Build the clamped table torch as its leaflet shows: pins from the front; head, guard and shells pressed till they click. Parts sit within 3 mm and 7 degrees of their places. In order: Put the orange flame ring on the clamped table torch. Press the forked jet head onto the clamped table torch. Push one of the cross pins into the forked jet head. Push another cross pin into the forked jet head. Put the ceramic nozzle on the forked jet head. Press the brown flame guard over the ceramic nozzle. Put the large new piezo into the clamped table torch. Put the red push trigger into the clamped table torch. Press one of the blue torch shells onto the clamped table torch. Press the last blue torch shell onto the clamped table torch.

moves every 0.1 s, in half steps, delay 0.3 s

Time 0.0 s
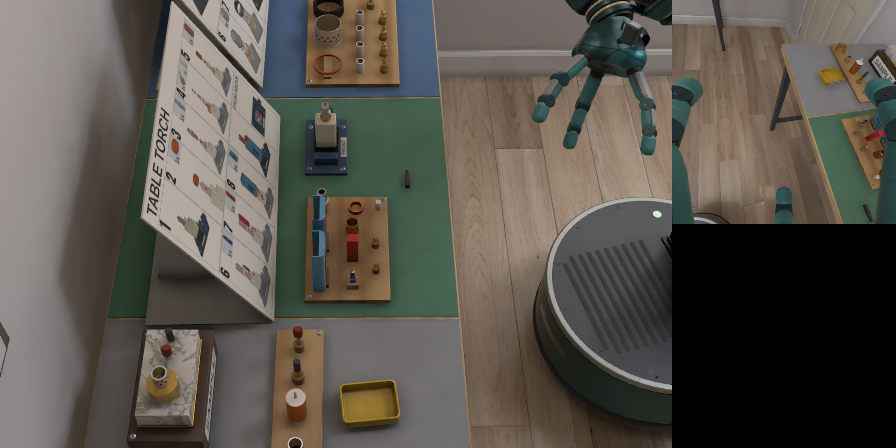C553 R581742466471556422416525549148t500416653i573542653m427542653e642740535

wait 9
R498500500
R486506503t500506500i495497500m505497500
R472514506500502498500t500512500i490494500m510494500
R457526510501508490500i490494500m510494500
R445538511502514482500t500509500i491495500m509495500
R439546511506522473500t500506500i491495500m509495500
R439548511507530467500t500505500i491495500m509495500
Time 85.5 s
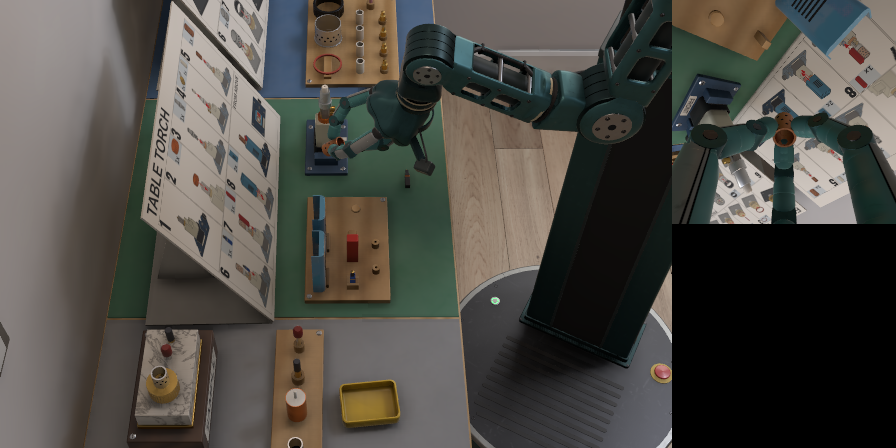C553 R497771490426567510434425507014t500485651i514508652m488507651e591741479

R494484521438564497500i470482476m528485480
R494484521441564487500i470482476m528485480
R494486521444564479500i470482476m528485480
R492484521446566475500i470482477m528485480
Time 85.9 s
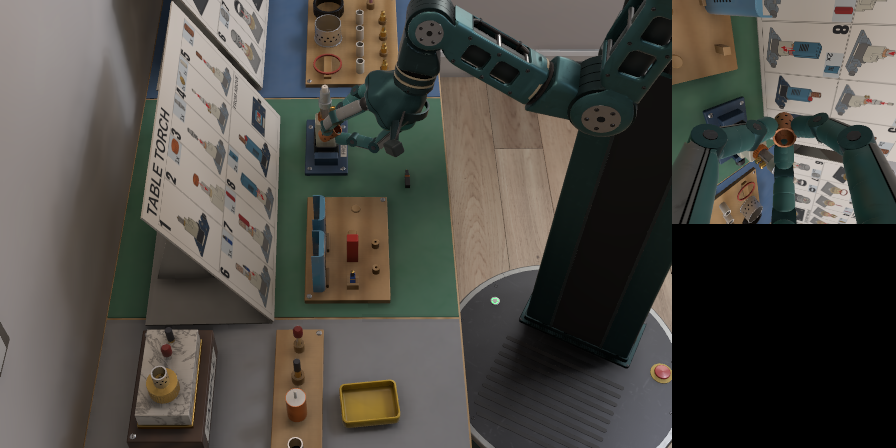C553 R496768494430570513450439561014t500485651i514508652m488507651e588740482

R492484523449568472500i470482477m528485480
R492484523455570470500i470482477m528485480
R492484523461574469500m528485480
R492482525465576467500m528486480
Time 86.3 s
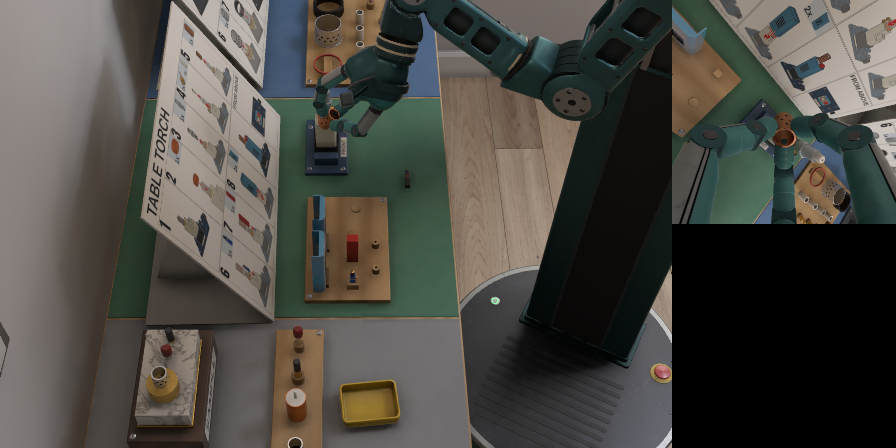C553 R495765500453588511488481598014t500485651i514508652m488507651e578737488

R490482527469576467500i470482476m528486480
R489480531475578468500i470482476m528486480
R489480537481578472500i470482476m528486480
R488482545488566477500i470482476m528486480
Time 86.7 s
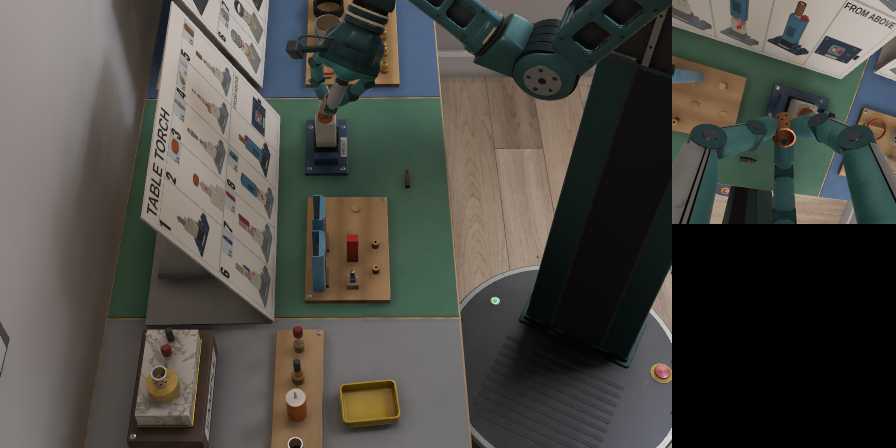C553 R494762504478597507534501594014t500485651i514508652m488507651e569732493

R488486547493546485500t501523486i470482476m528486480
R493494531497524492500t501523486i470482476m528486480
R499504512t501523486i470482476m528486480
Rt501523486i470482476m528486480
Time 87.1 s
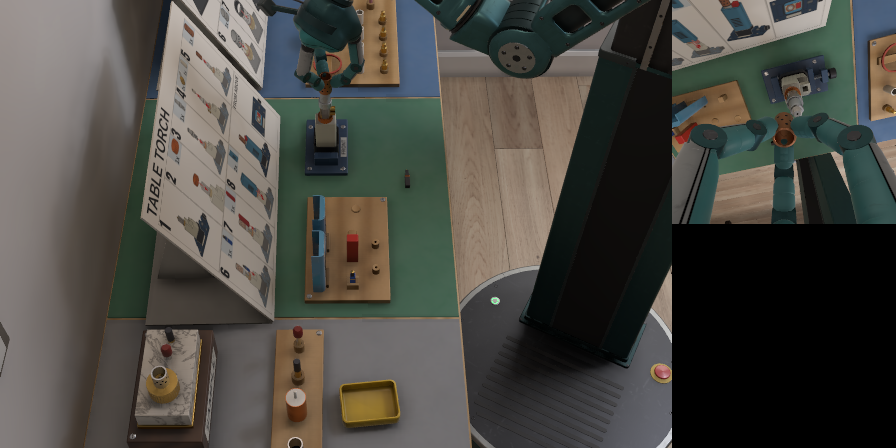C553 R492758513498600502574500567014t500485651i514508652m488507651e561726498

R502502498t501523486i470482476m528486480
Rt501523486i470482476m528486480
Rt501523486i470482476m528486480
Rt501523486i470481476m528486480
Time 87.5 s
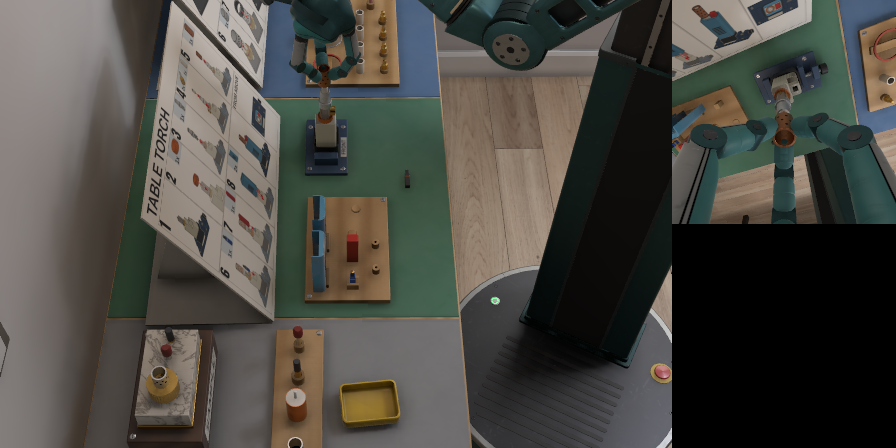C553 R492759515499600502576499565014t500485651i514508652m488507651e561726499

R500506500t501523486i470481477m528486481
R498512500t501523486i470481477m528486481
R500516500498502500500t501523486i470481477m528486481
R500518500t501523486i470481476m528486480
R500518500500500500500t501523486i470481476m528486480
